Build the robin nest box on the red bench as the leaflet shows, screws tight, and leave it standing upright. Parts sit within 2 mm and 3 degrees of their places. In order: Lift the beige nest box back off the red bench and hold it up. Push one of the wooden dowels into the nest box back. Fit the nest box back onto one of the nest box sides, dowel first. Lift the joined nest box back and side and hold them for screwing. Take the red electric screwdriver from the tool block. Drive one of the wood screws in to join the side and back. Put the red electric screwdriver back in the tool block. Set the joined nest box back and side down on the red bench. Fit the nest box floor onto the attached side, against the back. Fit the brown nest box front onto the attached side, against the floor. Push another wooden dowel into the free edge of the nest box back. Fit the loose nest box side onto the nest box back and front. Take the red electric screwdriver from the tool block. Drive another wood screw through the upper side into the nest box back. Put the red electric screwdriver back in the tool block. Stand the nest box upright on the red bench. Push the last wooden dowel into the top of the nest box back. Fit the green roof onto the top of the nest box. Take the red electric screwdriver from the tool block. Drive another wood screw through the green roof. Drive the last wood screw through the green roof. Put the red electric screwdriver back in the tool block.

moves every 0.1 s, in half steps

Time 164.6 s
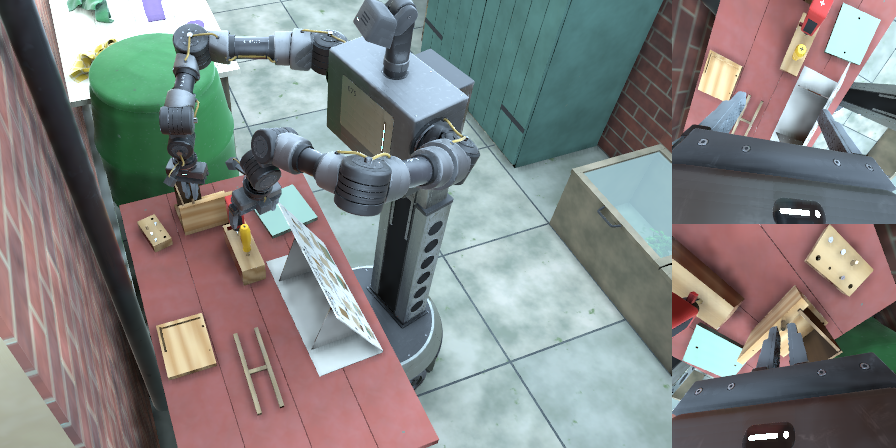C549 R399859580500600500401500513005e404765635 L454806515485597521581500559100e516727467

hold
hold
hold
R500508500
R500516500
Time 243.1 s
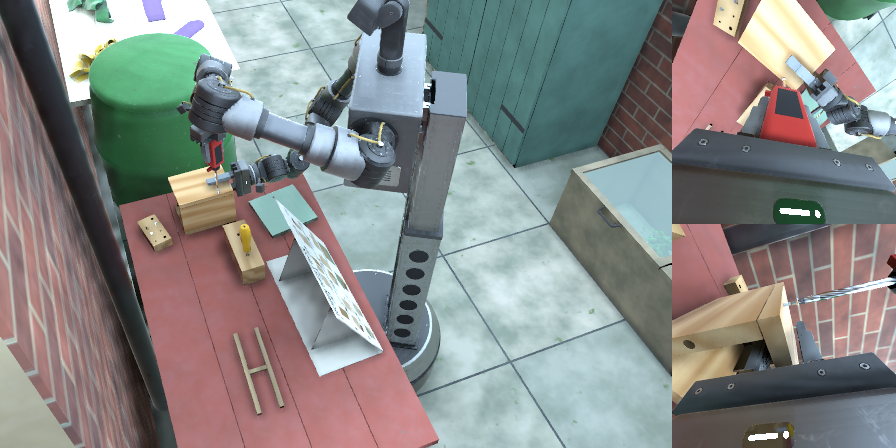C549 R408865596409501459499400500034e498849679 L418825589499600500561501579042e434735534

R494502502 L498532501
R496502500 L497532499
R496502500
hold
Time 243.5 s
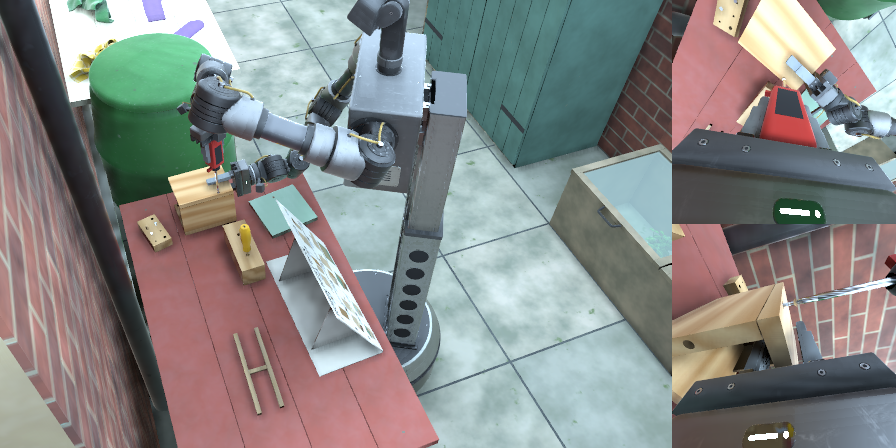C549 R408865596409501459499400500034e498849679 L418825589499600499561501579042e434735534

L497530499
L497530499
L497532499
hold
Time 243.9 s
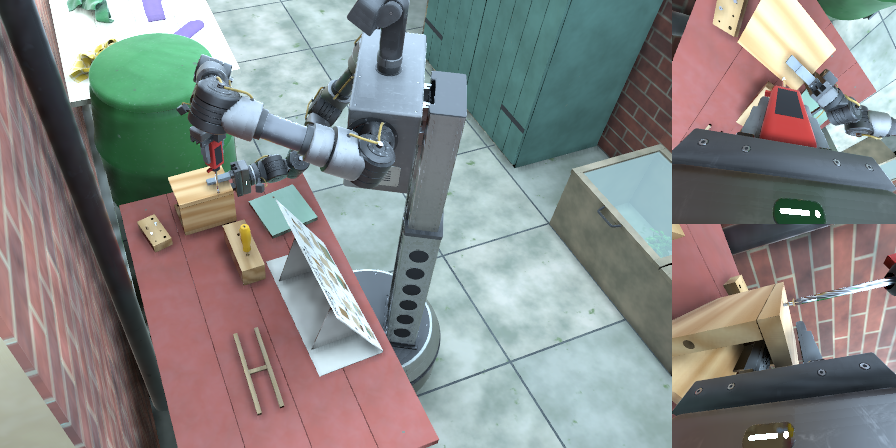C549 R408865596409501459499400500034e498849679 L418826589499600500561501579042e433735534

hold
hold
L497532499
hold
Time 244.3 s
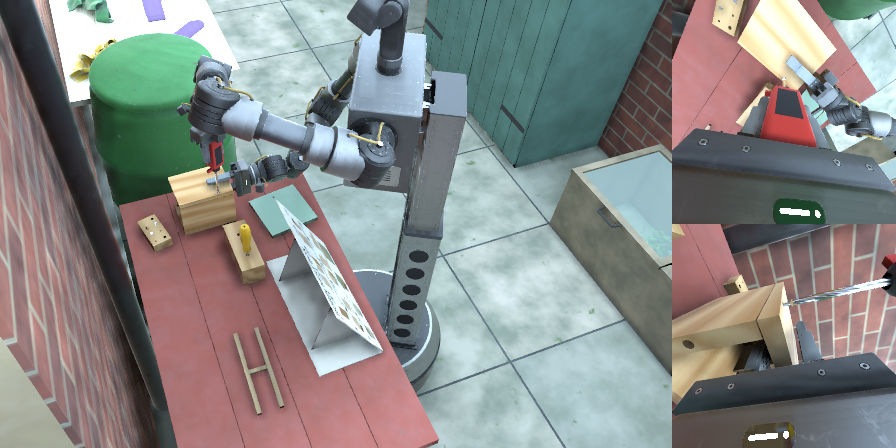C549 R408865596409501459499400500034e497849679 L418826589499600500561501579042e433736534

hold
L497532499
hold
hold
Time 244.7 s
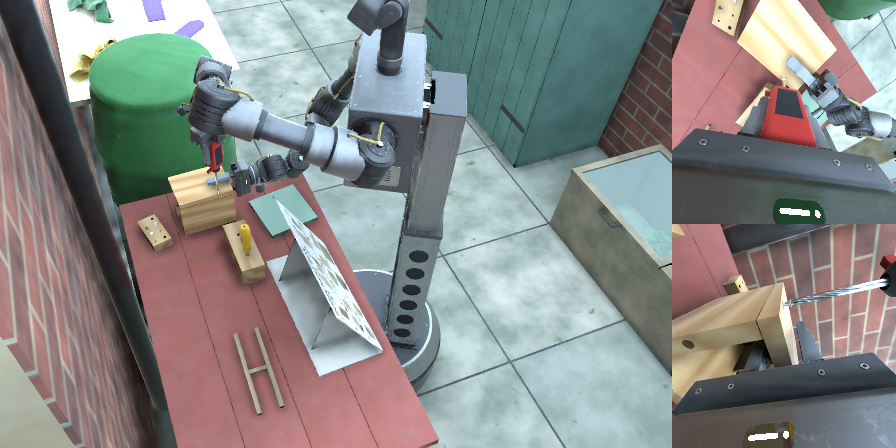C549 R408864596409501459499400500034e497849679 L418827589499600500561501580042e433736534

L497532499
hold
L498532501
hold
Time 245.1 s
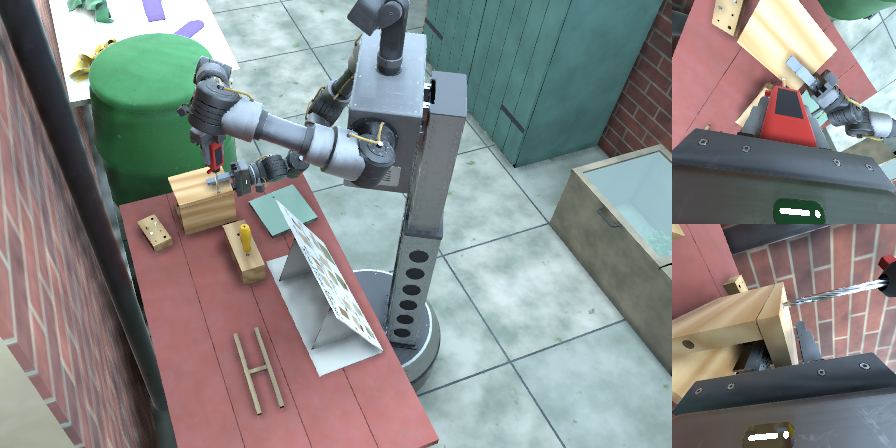C549 R408864596409501459499400500034e497849679 L418827589499600500561501580042e433736534

L497532499
L497532499
hold
L497532499
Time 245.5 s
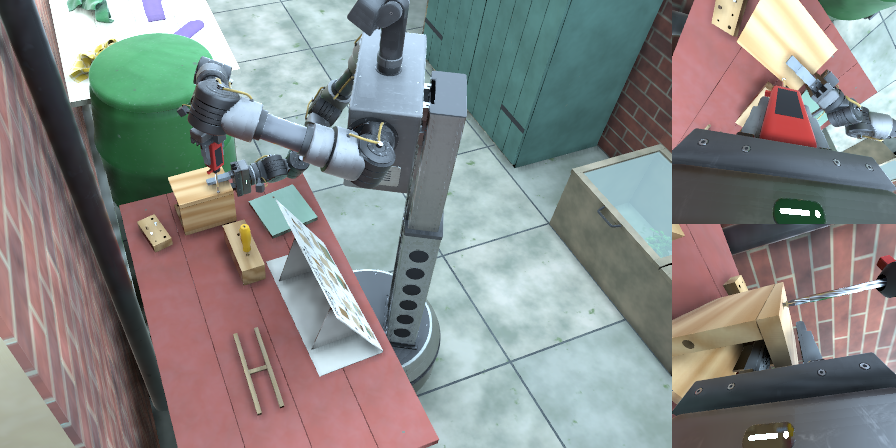C549 R408864596409501459499400500034e497849679 L418827589499600500560501580042e433737534

hold
L497532499
hold
L497532499
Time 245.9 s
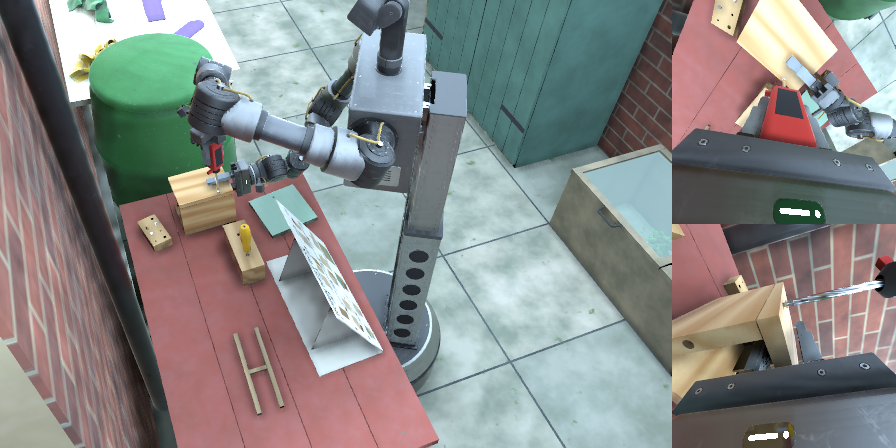C549 R408864596409501459499400500034e497849679 L418828589499600500560501580042e433737534

L497532499
L498532501
L498532501
hold
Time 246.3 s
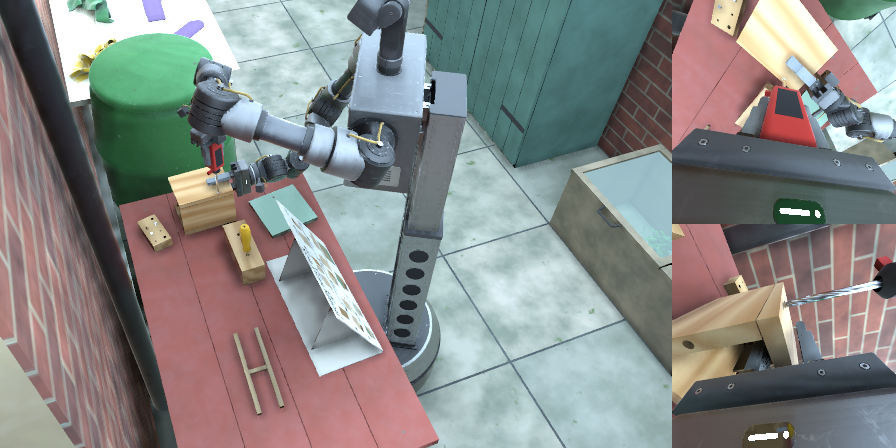C549 R408864596409501459499400500034e497849679 L418828589499600499560501580042e433737534

L497532499
L497532499
L497532499
L497532499
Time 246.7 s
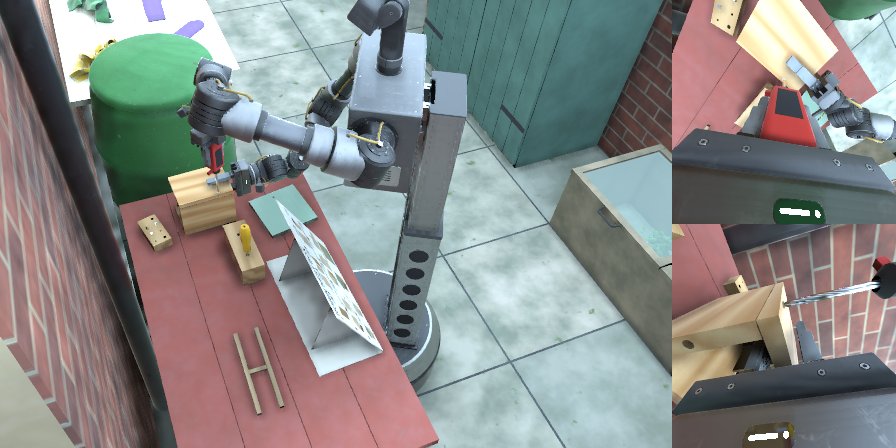C549 R408864596409501459499400500034e497849679 L418828589499600500560501580042e433737534

L497534499
hold
hold
hold
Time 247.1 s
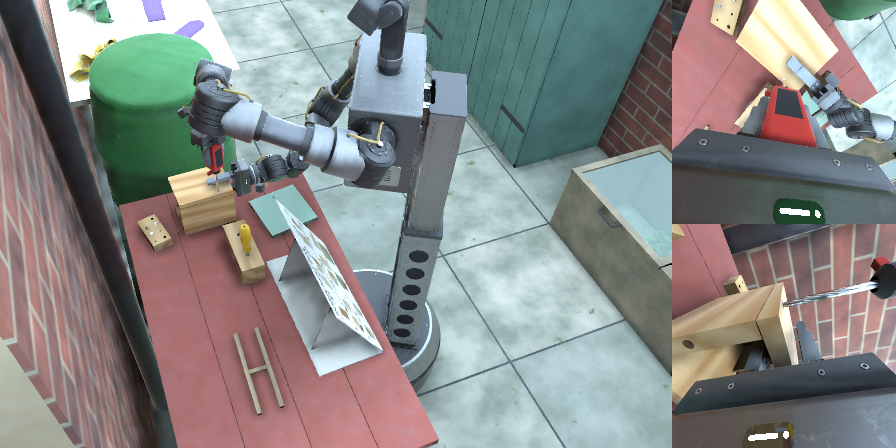C549 R408864596409501459499400500034e497849679 L418829589499600500560501580042e433737534

hold
hold
L498532501
hold
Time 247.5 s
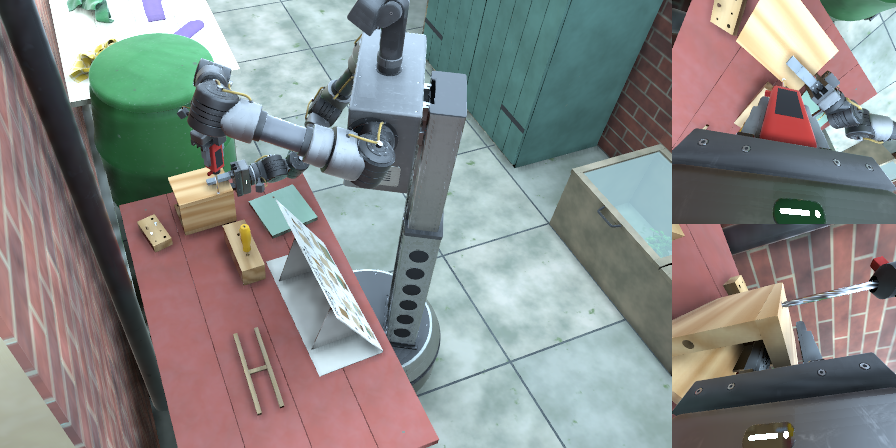C549 R408864596409501459499400500034e497849679 L418829589499600500559501581042e433738534

hold
L497534499
hold
hold
L497532499
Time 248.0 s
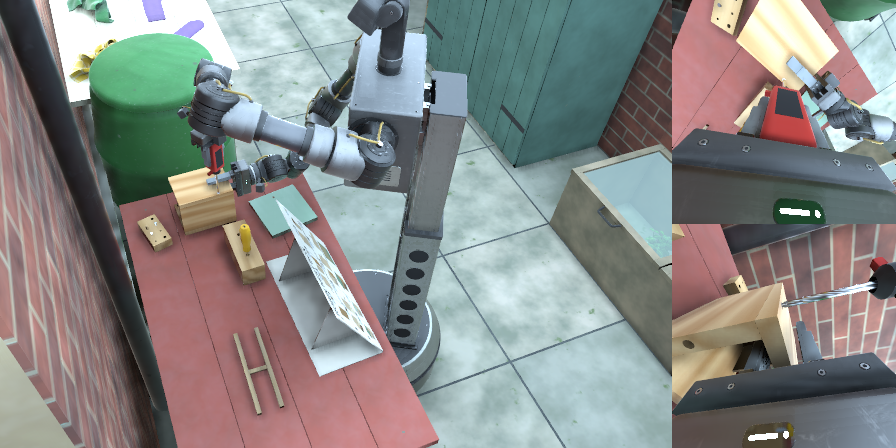C549 R408864596409501459499400500034e497849679 L418829589499600500559501580042e433738534

hold
hold
L497502499
L497476499
L497460499
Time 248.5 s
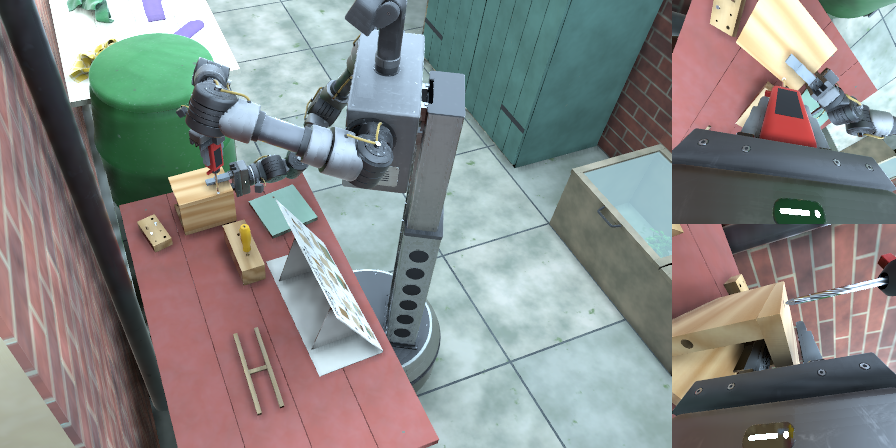C549 R407865596409501459499400500034e498850679 L417827589500600500562500579042e433737533

L500454500
L504470500
hold
hold
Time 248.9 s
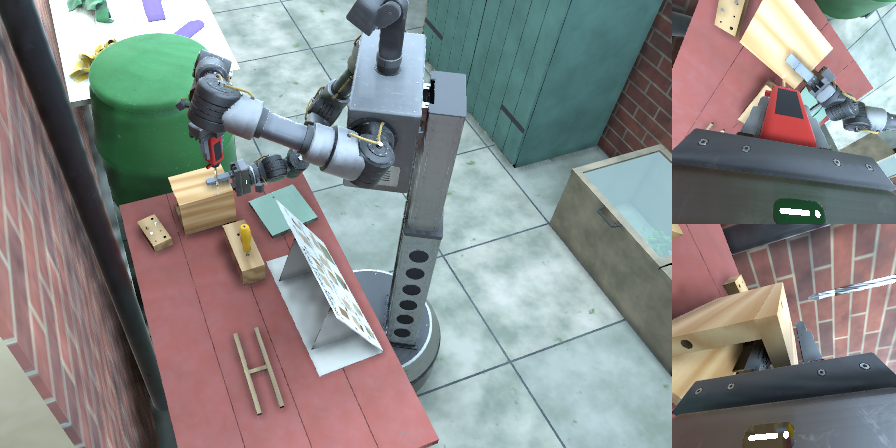C549 R408865596409501459499400500034e497849679 L418822589500600500562500579042e434733533

hold
hold
hold
hold
